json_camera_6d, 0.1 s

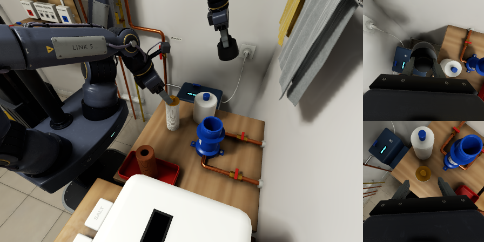R -60 -98 644, 40 45 80, 42 69 -60, 76. L 173 -314 715, 36 59 73, -16 80 -58, 43. Camera 615, 2 -66 -75
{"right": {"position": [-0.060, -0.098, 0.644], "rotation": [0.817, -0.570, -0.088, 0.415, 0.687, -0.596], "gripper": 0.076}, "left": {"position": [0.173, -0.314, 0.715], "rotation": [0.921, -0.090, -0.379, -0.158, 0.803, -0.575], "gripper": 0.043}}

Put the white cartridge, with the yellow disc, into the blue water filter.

{"right": {"position": [-0.051, -0.087, 0.662], "rotation": [0.817, -0.570, -0.088, 0.415, 0.687, -0.596], "gripper": 0.070}, "left": {"position": [0.173, -0.314, 0.715], "rotation": [0.921, -0.090, -0.379, -0.158, 0.803, -0.575], "gripper": 0.030}}
